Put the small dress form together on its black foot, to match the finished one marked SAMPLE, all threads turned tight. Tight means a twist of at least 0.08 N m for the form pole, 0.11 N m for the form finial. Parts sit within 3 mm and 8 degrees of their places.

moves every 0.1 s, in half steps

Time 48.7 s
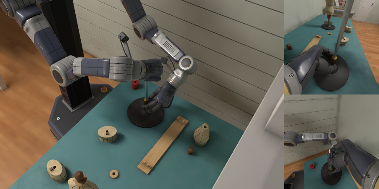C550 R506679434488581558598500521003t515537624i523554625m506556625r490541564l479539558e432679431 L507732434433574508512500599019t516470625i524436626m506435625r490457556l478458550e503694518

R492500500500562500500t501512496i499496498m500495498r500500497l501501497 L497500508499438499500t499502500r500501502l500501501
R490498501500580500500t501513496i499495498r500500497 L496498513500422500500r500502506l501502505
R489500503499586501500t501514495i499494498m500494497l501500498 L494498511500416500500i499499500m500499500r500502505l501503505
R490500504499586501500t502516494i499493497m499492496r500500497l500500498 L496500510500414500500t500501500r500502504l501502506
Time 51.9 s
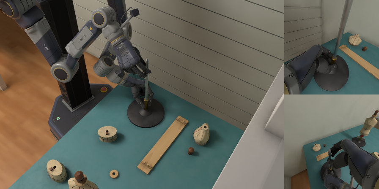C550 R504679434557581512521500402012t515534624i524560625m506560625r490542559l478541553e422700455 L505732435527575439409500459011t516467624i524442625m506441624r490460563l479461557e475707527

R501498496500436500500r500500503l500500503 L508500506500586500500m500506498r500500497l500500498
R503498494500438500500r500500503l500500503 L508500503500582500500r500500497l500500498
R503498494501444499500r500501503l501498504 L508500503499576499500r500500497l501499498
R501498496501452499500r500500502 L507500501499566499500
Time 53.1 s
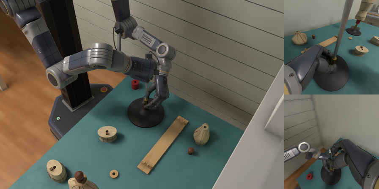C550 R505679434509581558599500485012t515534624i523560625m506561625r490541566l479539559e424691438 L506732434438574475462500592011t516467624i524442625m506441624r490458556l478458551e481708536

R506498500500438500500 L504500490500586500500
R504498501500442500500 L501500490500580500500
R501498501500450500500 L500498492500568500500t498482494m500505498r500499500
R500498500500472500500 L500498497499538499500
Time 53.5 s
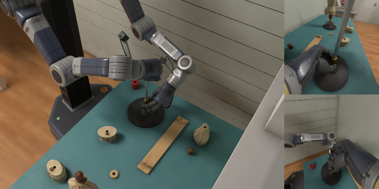C550 R506679433485581557597500525012t515534624i523560625m506561625r490541566l479539559e432679431 L506732434434574510515500599011t516468625i524443625m506441624r490458556l478458551e501696518

R499498501 L500498500499512499500
hold
L500498500
Rt500503500i500495500m500496500 Lt499488497i499505498m500503499
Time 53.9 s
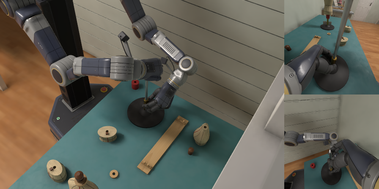C550 R505679434485581557597500525012t515534624i524560625m506561625r490541566l479539559e433678430 L506732434434574511517500599011t516467624i524442626m506441624r490458556l478458551e503694517

R500502500 Lt500497500i500501500m500501500
Rt500503501i500495500m500496501 Lt500501500i500499500m500499500
R499502501t500503501i500495500m500496501 Lt500502500i500498500m500498500
Rt500498500i500495500m500495500 Lt500503499i500497499m500496499
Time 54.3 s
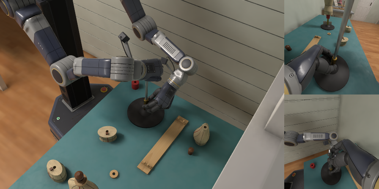C550 R506679433485581557597500525005t515536625i524555626m506556626r490541566l479539559e433678430 L506732434434574511517500599015t516470625i524440626m506439625r490458556l478458551e503694516

Rt501505498i499498499m500498498 Lt500503500i500496500m500496500
R496500501500510500500t501512496i499496498m500496497r500500498l500500498 L497498503500490500500t500503499
R493500501500538500500t502519493i498494496m500494496r500500497 L497500506500462500500t500501500i500496500r500502502l500501501
R490498501500564500500l501500497 L497500511500436500500t499500500m500499501r500502506l501502505
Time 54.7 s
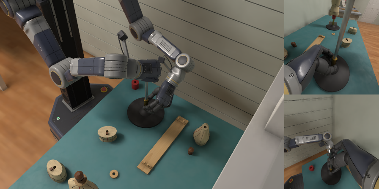C550 R506680433496581559600500506003t515537624i524554625m506555625r490541563l479539558e430682432 L506732434433575498498500600022t516473624i524436625m506436625r490459557l478459552e499698521

R489498503499578499500i498493497m499493497r500500497 L496498513500422500500t499499500r500500505l500501504
R489498503499584499500m499492496r500500497l501501498 L494498511500416500500r500500503l500501503
R490500504500586500500t503515495m499491496l500500498 L496498510500414500500m500499500r500500502l500500502
R492500506501584501500r499500497l500500498 L494498508500416500500r500500502
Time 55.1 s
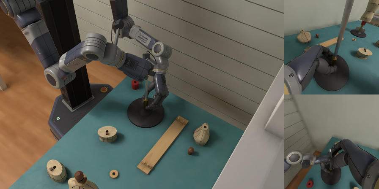C550 R505679434532581549584500446002t514538624i523554625m506556625r491540560l479540555e420696443 L506732435447575459439500579022t515472624i524435625m506435625r490459562l478460556e477709538

R493500504501574501500 L492498506500424500500r500500502l500500502
R494500506500564500500r500501497l500501498 L490498504500436500500r500500502
R494500506500558500500t503512496m500492497l500501498 L492500503500442500500r500500502l500500502
R494500506500556500500t503510497i499494498m500493497r500501498l500501498 L490500501500444500500r500500502
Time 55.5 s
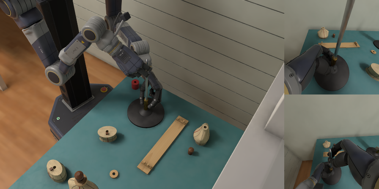C550 R505679434551581529549500413002t514538624i523554625m506556625r490541557l479540552e418700451 L506732435472575440409499541022t515472624i524435625m506434625r490459564l478460558e466710548

R496500504500558500500r499501498e511498514 L490500501500442500500
R496500507500560500500l500501499 L490500501500440500500r500501501
R497500508501566501500r500501499 L492500500501434499500l501501501
R497500508501572501500r500501499 L492500497501426499500
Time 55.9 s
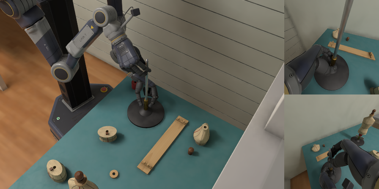C550 R505679434559581503504500400003t515538624i524554625m506556625r490542556l478542551e422699455 L505732435503575434400499495022t515472624i524435625m506434625r490460566l478461559e468710546

R497498506500554500500t502512496r500501500 L492498497500418500500
Rt502514495i498493497m499492496 L492498497500414500500
R497498500500504500500t502510497i498494498m500493497 L492498494501412499500
L490498493501412499500
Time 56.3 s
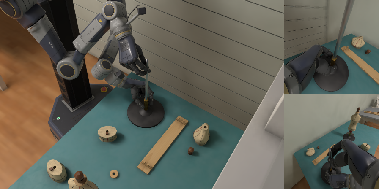C550 R505679435558581492486500401003t515538624i524554625m506556625r490543556l478542551e427697457 L505732435543573447423499437022t515472624i524435625m506434625r490460566l479461560e475706523

L490496496503438500500
Rt502511496 L493496501504474501500
Rt502514495i499494497 L499498504
Rt503516494i499493497m499492496
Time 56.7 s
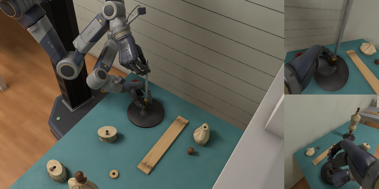C550 R505679434558581492487500401003t515538624i524554625m507556625r490543556l478542551e428697457 L505731435552574458436500423022t515472624i524435625m506434625r490460566l479461560e474701510

Rt502512496i499494498m499494497 Lt500498500i500501500m500502500
Rt501505499i499497500m499497499 Lt500495500i500504500m500505500
Rt500499500i499500500m501500500 Lm500505500
Rt500498500i499502500m501502500 Lt500496500i500505500m500505500
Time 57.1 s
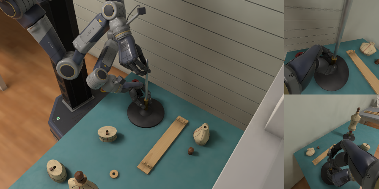C550 R505679434558581492487500401005t515536624i524555626m507556626r490543556l478542551e427697457 L505731435552574458436500423015t515469625i524438625m506439626r490460566l479461560e474701510

Rt500497500i500503500m500503500 Lt500501500i500505500m500505500
Rt500497500i500504500m500504500 Lt500501500i500505500m500500499
Rt500496500i500506500m500505500r500498502l500499502 Lt500497499i499501500m500502499
Rt500498500m500503500r500498506l500499503 Lt501486496i499504498m499506497r500500498l500500498
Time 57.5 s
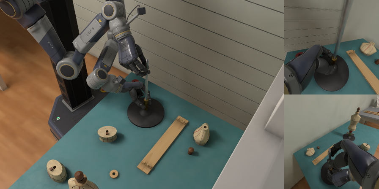C550 R504679434558581492487500401012t515533624i524559626m507560625r490542556l478541552e427697457 L505731435552575458436500423014t515469625i524441626m507439625r490460566l479461560e474701510

Rr500500505l501497504 Lt502481494i498507497m499510496r500500497
Rm499500500r500500503l501499505 Li498508497r500500497l501500497
Rr500500502 Lt501484495r500500497l501499497
Rr500500502l500500503 Li499508497r500500497
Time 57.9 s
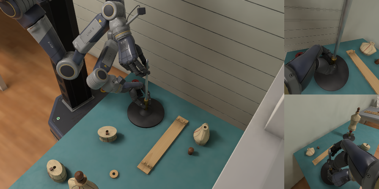C550 R505679434558581492487500401016t515532624i523562626m506562625r490541563l479539558e427697457 L505731435552575458436500423011t515467624i523441625m506440625r490460562l479460556e474701510

Rr500500502 Lr500500497l500500498
Rr500500502l500500502 Lr500500497l500500498
Rr500500502
Lr500499497l500499498
Rr500499501
Rr500499501
R499498504 Lr499499499l500499499
hold
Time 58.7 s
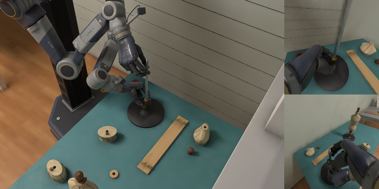C550 R505679434558581492487500401016t515532624i523562626m506562625r490540566l478539560e427697457 L505731435552575458436500423011t515467624i524442625m506440625r490459557l479459552e474701510

hold
Lr500498499l500499499
hold
R492498503t500494500i500505500m500506500 L500498503499508499500
R473492504t500486500i500513500m500514500 L503500506500536500500
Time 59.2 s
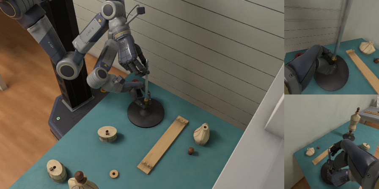C550 R504679435558581492487500401018t515531624i523563626m506563625r490540566l478539560e427697457 L505731435551574456435500424011t515467624i524442625m506441625r490457556l478458551e474701511

R452488500t500483500i500517500m500517500 L506500506500562500500
R436492482500500503500 L507500507500572500500t501482493m500509496
R432504455500498506500 L506500506500574500500t501479492i498509497m500510496
R446518424500496508500 L507500504499576499500t501476491i498510496m500511495
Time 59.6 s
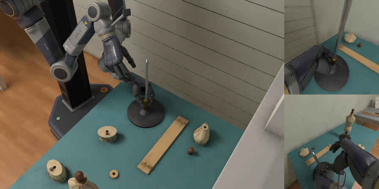C550 R490679428556582493488500401051t514514624i523580626m506580625r490540566l478539560e421700456 L505731435518575437404500472010t516467624i524442625m506441625r490457556l478458551e474708533

R459530408501496510500 L507500504497574500500t500477491
R458534415501496510500 L506500503500570500500
R452532426500496508500 L506498503499566499500
R442530442500496508500 L504498501499562499500
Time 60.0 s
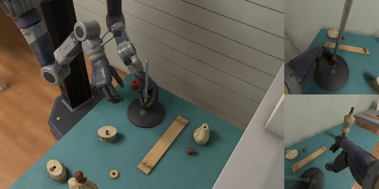C550 R480686410550586496491500400052t514514624i523580626m506580625r490540566l478539560e412704455 L506732435484575436403499523010t516466624i524442625m507441625r490457556l478458551e466710548

R434530456500496508500 L506498500499558499500
R424528466499496507500 L504498501497548500500
R412530472500496508500 L501496501497526500500
R411530479500496508500
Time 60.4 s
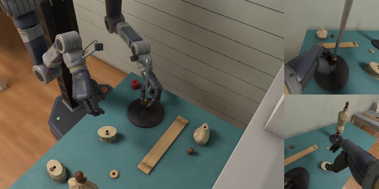C550 R463693403545589498495500400052t514514624i523580626m506580625r490540566l478539560e401707459 L506731435467575442413500549010t516466624i524442625m507441625r490457556l478458551e466710548

R426524486500498506500
R452514492500498506500
R477506497
hold
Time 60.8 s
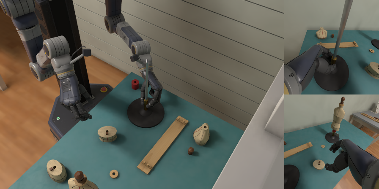C550 R454696401542591499496500400052t514514624i523580626m506580625r490540566l478539560e396709464 L506731435467575442413500549010t515466624i524442625m507441625r490457556l478458551e466710548

L500496503
hold
L501498501500512500500
L503498500500536500500
L504498499500556500500
